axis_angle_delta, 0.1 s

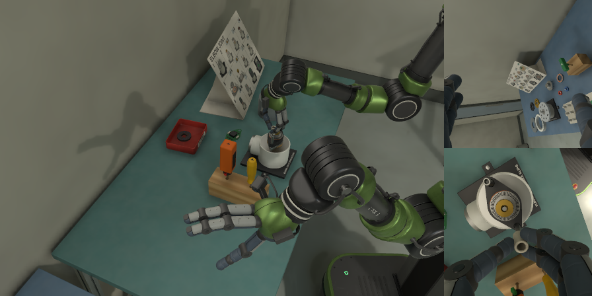R 537 -249 1011, -6 6 -100, -67 74 9, 5, tips 0 -11 145, 12 11 146, -12 10 147. L 718 391 1312, 92 25 -32, -31 -8 -95, 126, tips 0 75 145, 12 -74 147, -12 -74 147. Base. Camera 696 751 1888, 1 -72 -70, -100 -1 0

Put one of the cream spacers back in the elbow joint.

right position: 0.0 0.0 -0.3; rotation: -0.40 -0.92 -0.02 0.2; gripper: 0.0; thumb: 0.0 0.9 -0.4; index: 0.0 -0.9 -0.4; middle: 0.0 -0.7 -0.3
left position: -0.1 0.0 0.0; rotation: 0.73 0.68 0.05 0.1
base: 0.0 0.0 0.0
